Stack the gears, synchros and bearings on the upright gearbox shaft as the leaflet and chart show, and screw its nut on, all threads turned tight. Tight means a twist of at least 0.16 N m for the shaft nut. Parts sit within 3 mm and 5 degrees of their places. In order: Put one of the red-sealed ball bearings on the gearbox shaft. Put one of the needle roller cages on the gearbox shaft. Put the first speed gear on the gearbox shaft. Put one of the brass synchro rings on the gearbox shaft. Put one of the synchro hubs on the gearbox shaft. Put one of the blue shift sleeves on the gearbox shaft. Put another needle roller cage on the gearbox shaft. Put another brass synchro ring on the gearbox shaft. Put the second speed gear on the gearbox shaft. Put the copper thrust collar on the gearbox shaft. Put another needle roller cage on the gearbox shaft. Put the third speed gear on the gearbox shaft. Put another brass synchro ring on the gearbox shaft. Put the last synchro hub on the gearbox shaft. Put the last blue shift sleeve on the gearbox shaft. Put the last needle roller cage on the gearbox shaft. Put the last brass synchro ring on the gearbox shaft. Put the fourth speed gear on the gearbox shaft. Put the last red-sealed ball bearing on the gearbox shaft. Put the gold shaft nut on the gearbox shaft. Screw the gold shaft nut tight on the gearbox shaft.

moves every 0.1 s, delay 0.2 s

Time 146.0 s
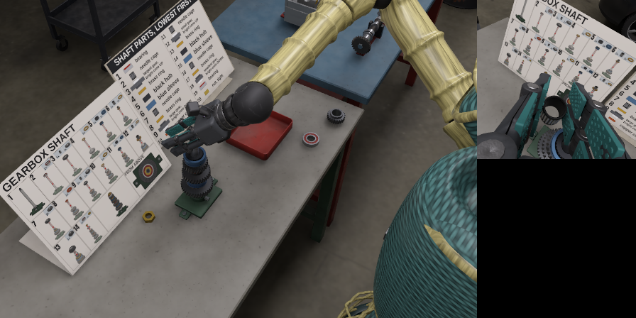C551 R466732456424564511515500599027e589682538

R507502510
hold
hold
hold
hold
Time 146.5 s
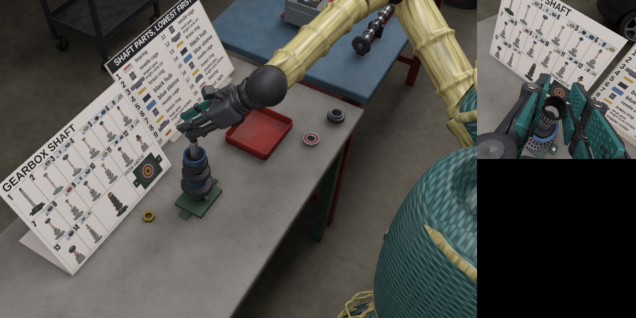C551 R472732465424564511515500599027e599684545

R500506500
R500514500
R499522500
R499526500
R500528499
R500526500
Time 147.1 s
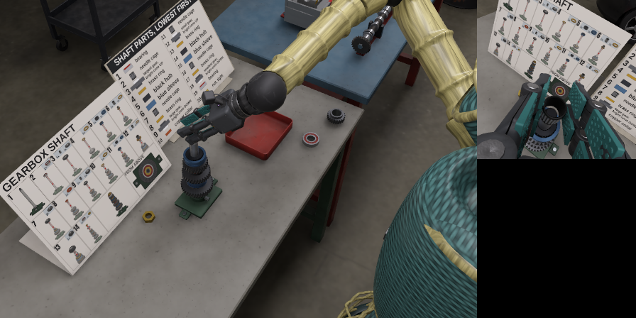C551 R472737465424564511515500599027e598687546

R499521500
R499513500
hold
R499501499
hold
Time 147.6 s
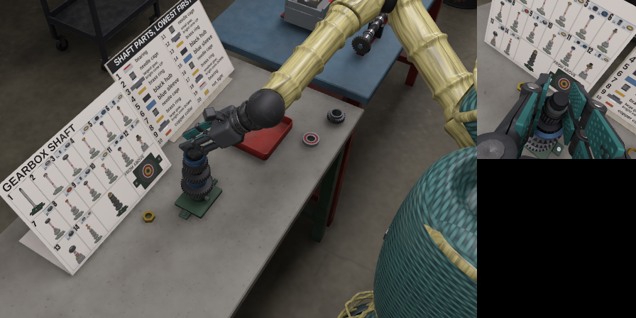C551 R472749465424564511515500599027e595692547

hold
R500501500500500500519
hold
hold
hold
R501499499
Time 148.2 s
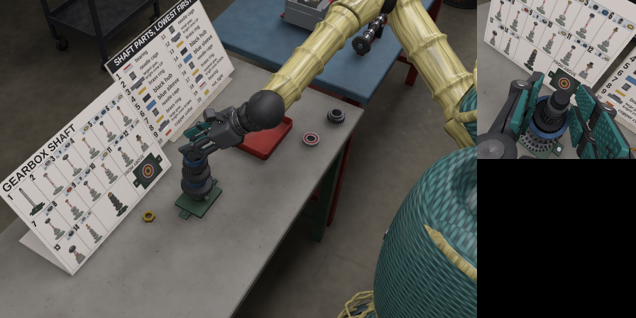C551 R472750465424564511515500599046e595693547

R507496498
R515492498
R524488499
R528487501500499500513e523495509
R521493509500497500500e526503513
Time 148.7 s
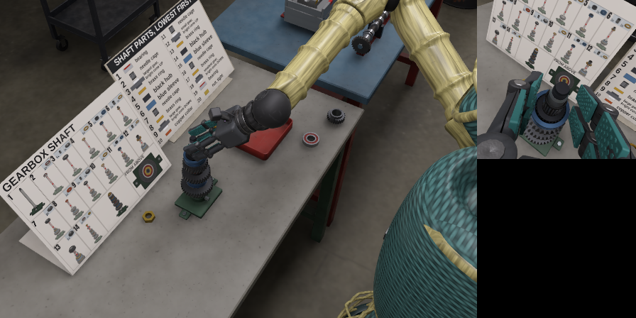C551 R477747465424564511515500599046e597691548

R510502520500493500500
R503510531500488499500
R500513538500484499500
R500515541500482500500
R500517541500481501500
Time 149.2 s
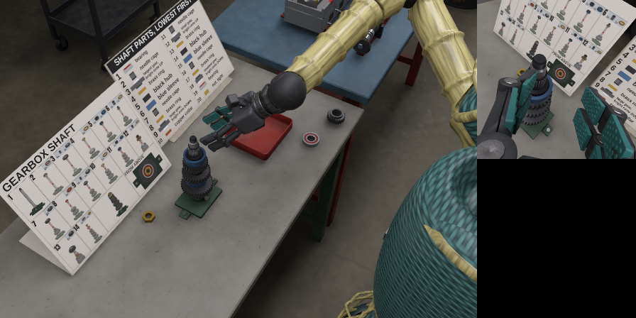C551 R485747475424565501501499600059e613694555

R500518538499482500500
R500517535499483500500
R499517533500484500500
R499519532500485500500
R500519532500484500500
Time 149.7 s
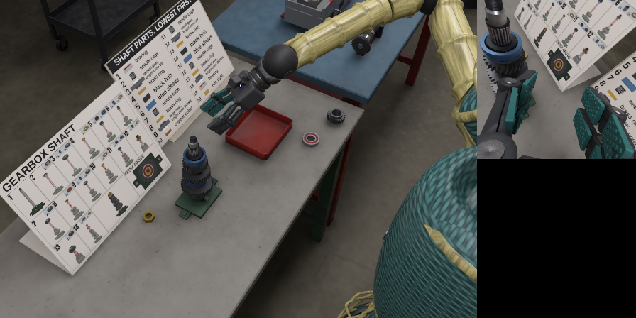C551 R485757496428564475467500594059e632705564

R500521534500483500500
R500522535500482501500
R500525535501482501500
R499525535501482500500
R499526534500481500500
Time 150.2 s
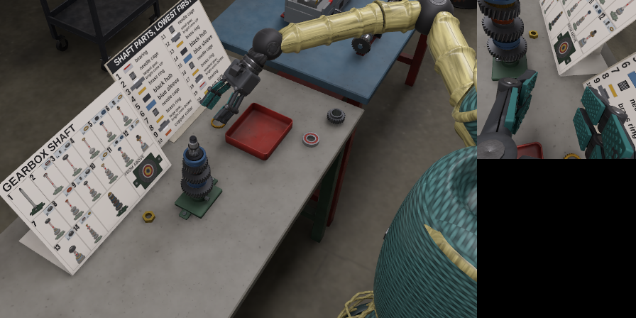C551 R484769515439564453439500579059e637725568

R499526533500482500500
R500525530500483500500
R500521525501485500500
R499515517501490500500
R499508509501495500500
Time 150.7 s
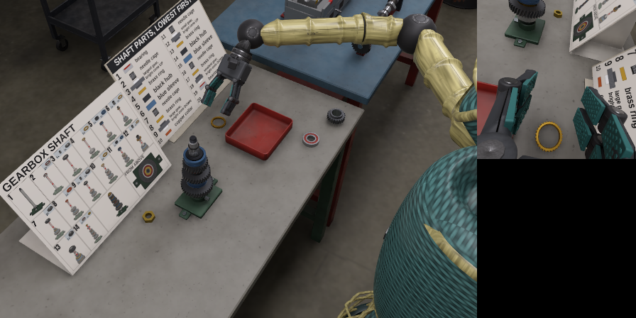C551 R485783533459564435416501554059e630742568

R500504504501498500500
R500501500
hold
hold
R500507499
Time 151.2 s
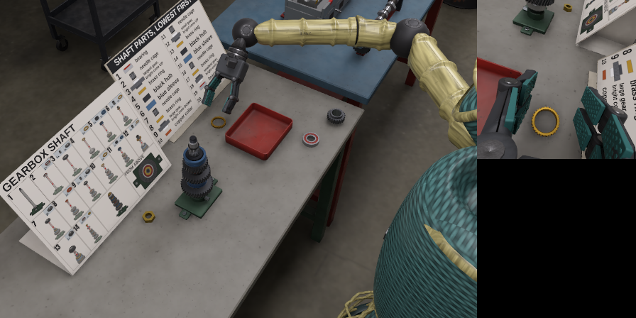C551 R484786537463564432412500548059e625746567

R499516499
R499524499
R500527500
R500522500
R500514499
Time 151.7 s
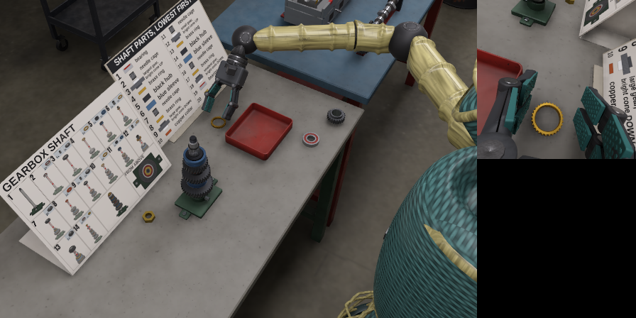C551 R484794537464564433412500548059e625748567

R500505499
hold
R500500500
hold
hold
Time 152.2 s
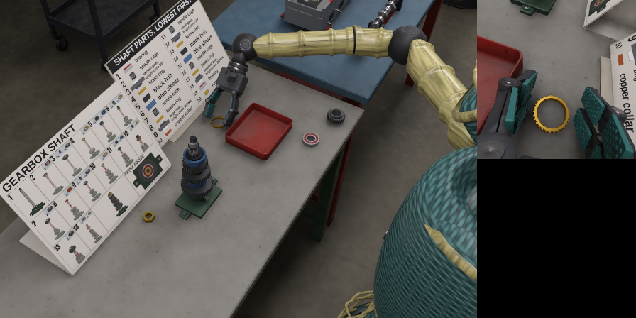C551 R484799537463564433412500548059e625751567

hold
R500499499500500500473
hold
hold
hold
R500496500
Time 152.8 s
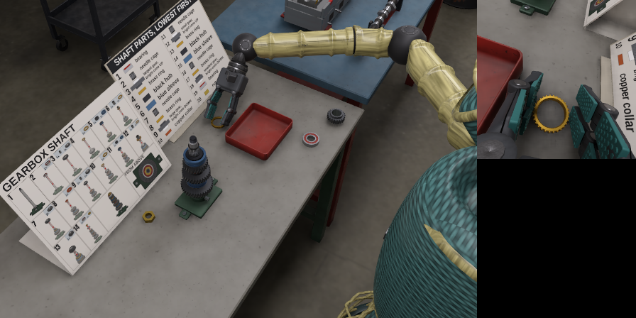C551 R484799537463564433412500548046e625751567

R500488500
R498476496
R496463490
R493458483500503500500
R491460477500508500500
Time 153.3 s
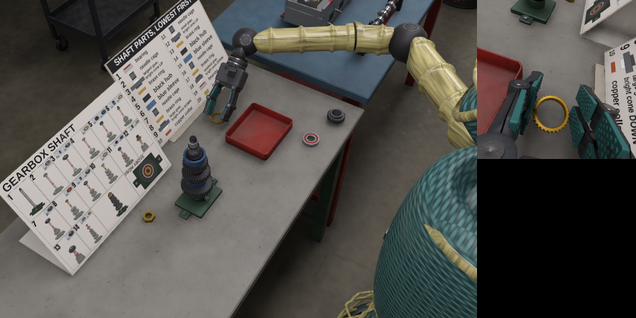C551 R484792536463564433412500548046e625749567

R489464473500513500500
R488465472500516500500
R488465471500518500500
R489466470500518500500
R490466470500518501500
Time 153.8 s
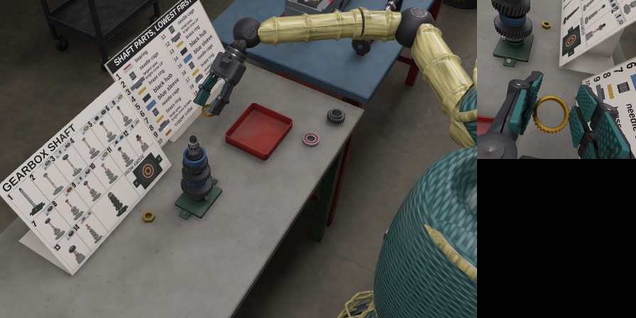C551 R479773524452565441422500563046e626736567

R490467470500518501500
R490467468500518500500
R491468467500517500500
R492469467500517500500
R493471467500517500500
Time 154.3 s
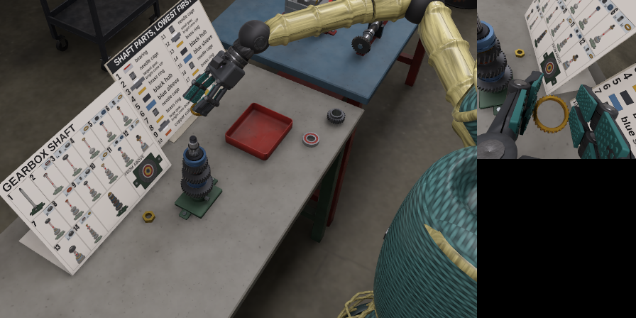C551 R472753505433564463452500588046e626713564

R494472466500518500500e484444474
R495475464500517499500
R497477463500517499500
R499480460500518500500
R502484459500518500500e476468471
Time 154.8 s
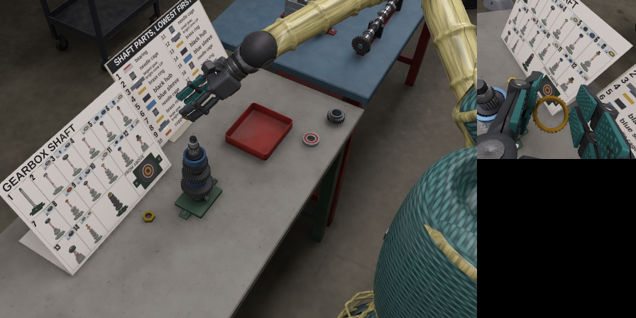C551 R469739488425564484479500598046e618683552

R506491461500516500500
R507496468500514500500
R506500478500510500500
R504502487500505500500
hold
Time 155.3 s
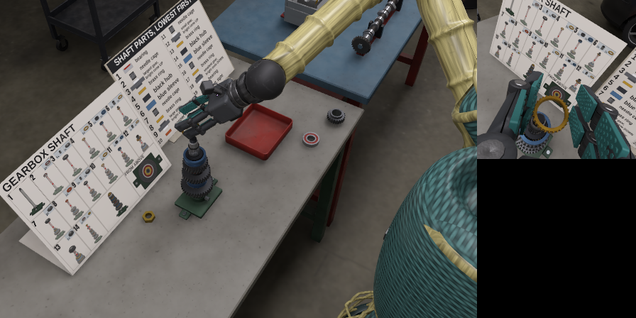C551 R471732467424564509512500599046e606665537

R501500499
hold
hold
R500506500
R500514500
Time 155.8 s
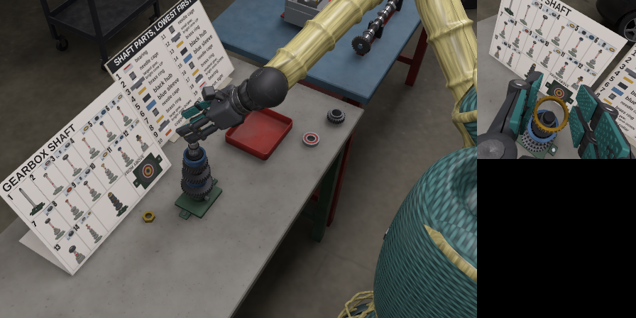C551 R472732465424564511514500599046e604664534

R499524500
R500531500
R500530500
R500524500
R500516500
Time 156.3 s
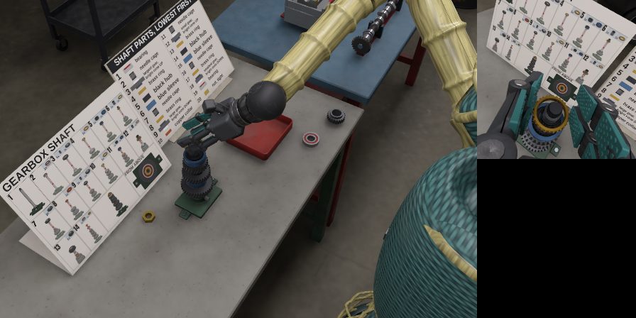C551 R472744465424564511514500599046e601668536

R501510500
R501504500
R500501499
hold
hold
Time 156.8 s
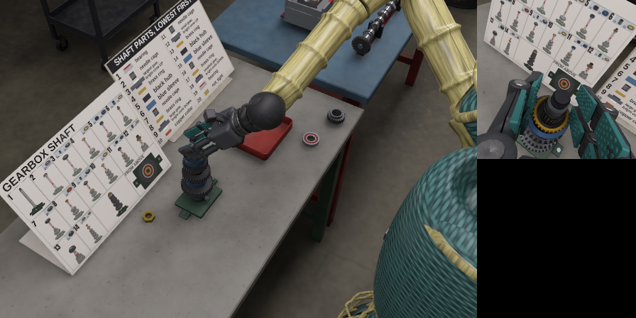C551 R472750465424564511514500599046e598672537

R500501500499500499521
hold
R500501499500500500500
hold
R501499499
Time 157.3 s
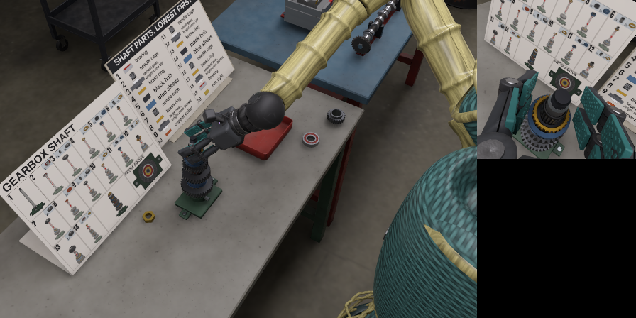C551 R472750465424565511514500599066e598672537

R507496499
R515493499
R526489499
R534488503500500500509
R535496514
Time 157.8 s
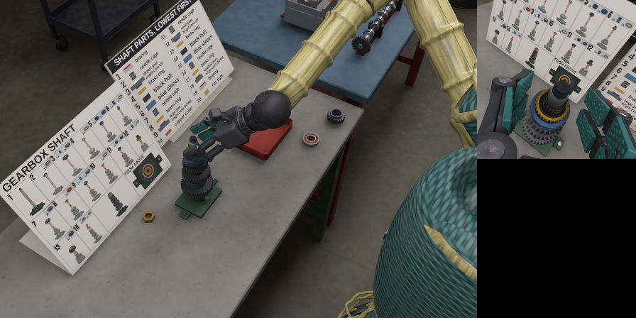C551 R476749465424564511514500599067e600671538

R533507526500499500500
R531515535500498499500
R531516537500498499500
R532516536500498500500e549524525
R533517535500498500500e551526523
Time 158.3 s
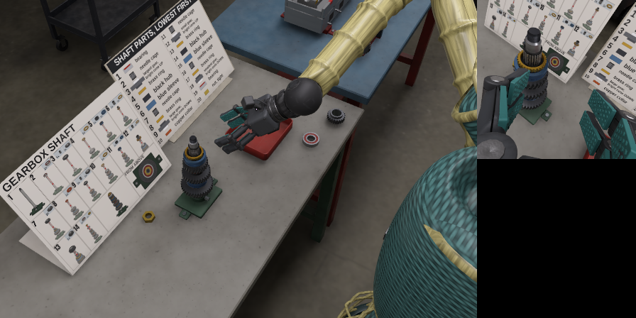C551 R496750477424564509512500599076e621673547

R534518536e553524518
R534517535500498499500e555524514
R535516533
R536516533500498500500
R536517532500498500500
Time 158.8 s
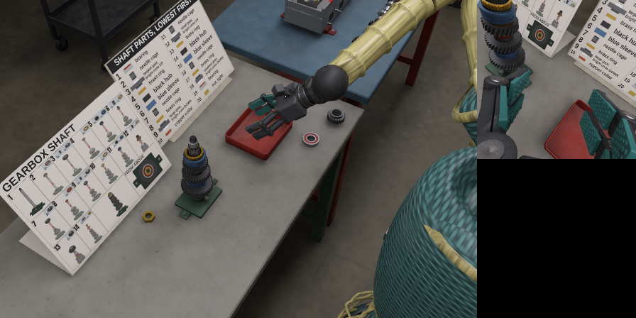C551 R514759497424564506508500600076e650687558

R537517532500498499500
R538517530500498499500
R539517530500498500500
R539517530500498500500
R539517529
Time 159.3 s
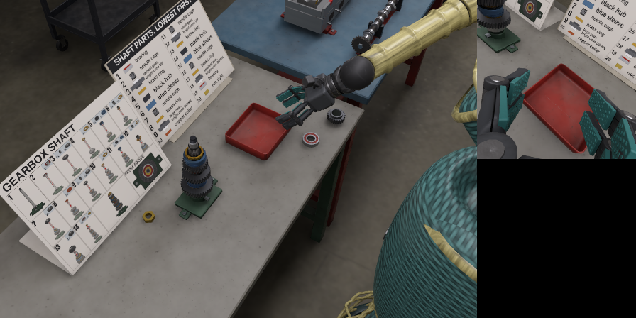C551 R535769514423564503504500600076e683703560

R539516526501499499500
R539516525501498499500
R539516525500498499500
R539516525500498499500
R537516523e542555469
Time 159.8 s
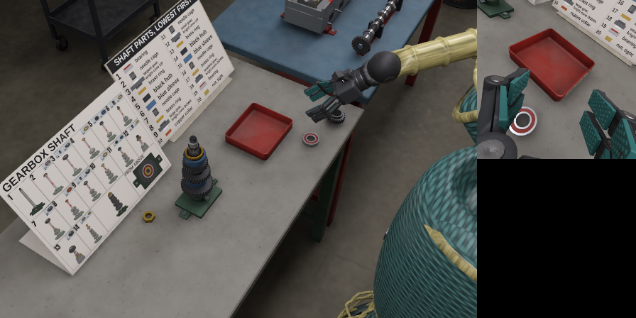C551 R557778530423564500500500600076e717728551

R534514520500499500500
R527510514500499499500
R517505510500499499500
R507503505
hold
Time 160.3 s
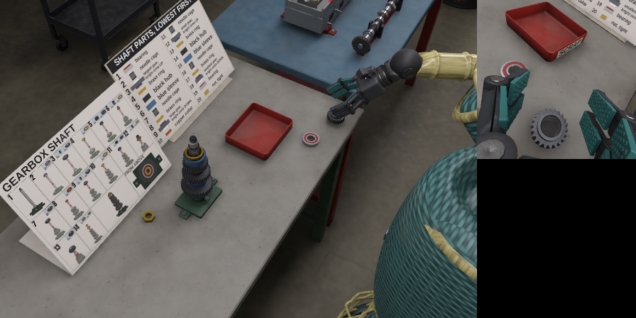C551 R575785540423564498497500600076e738756535

R500500500
hold
hold
R499505500
R499511500
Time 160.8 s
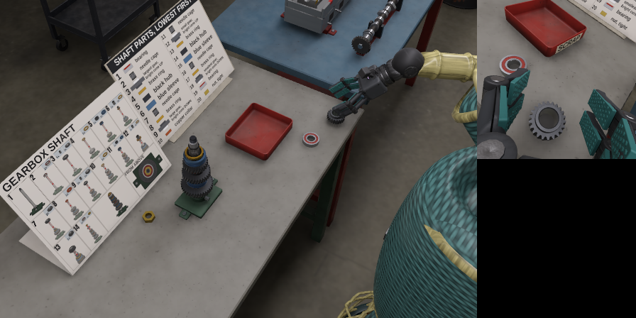C551 R577786541423564498497500600076e740758533

R500518500
R500522500
R500519499
R500512499
R500506500
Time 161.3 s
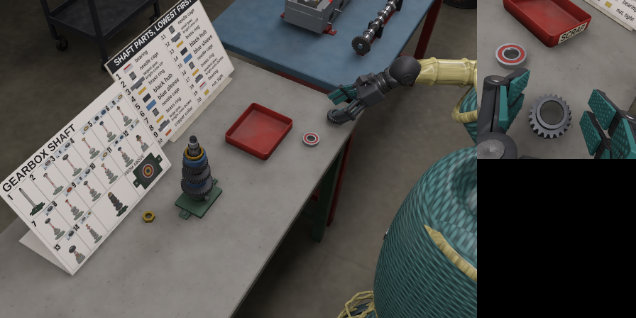C551 R576795542424564498497500600076e740758533

R500502500
hold
hold
R500499500500500500466
hold
hold
